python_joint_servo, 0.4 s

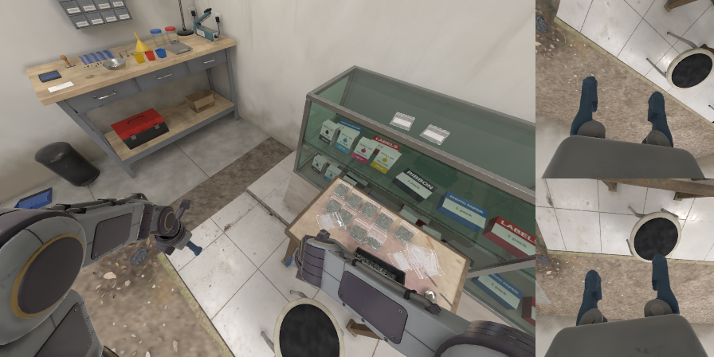R joints 126 -5 47 97 40 -30 12, 367 -21 860, 0 0 -100, 0 -100 0, 72. L joints 156 -4 -30 135 -16 -25 -19, 279 319 903, 0 0 -100, 0 -100 0, 72. Torso joints 410. Base. Head 24 53. Camera 228 31 1445, 55 24 -80, 40 -92 0
right.servo_j([2.202, -0.089, 0.817, 1.701, 0.697, -0.531, 0.211])
right.gripper.move(0.072)
left.servo_j([2.716, -0.067, -0.517, 2.348, -0.288, -0.430, -0.333])
left.gripper.move(0.072)
torso.move(0.410)
base.move(0.000, 0.000, 0.000)
head.move(0.410, 0.926)

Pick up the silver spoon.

right.servo_j([2.203, -0.084, 0.815, 1.705, 0.696, -0.528, 0.210])
left.servo_j([2.716, -0.070, -0.512, 2.350, -0.288, -0.429, -0.329])
base.move(0.025, 0.068, 0.069)
